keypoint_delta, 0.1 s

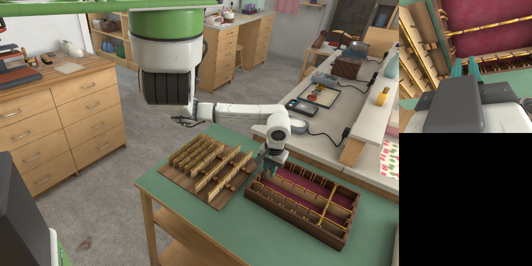R 300 679 699, 10 99 12, 79 0 -61, 18. Base. Camera 1616, 3 59 81, 100 -4 0

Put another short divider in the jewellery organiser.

R449501523506499508506499508 B500500500
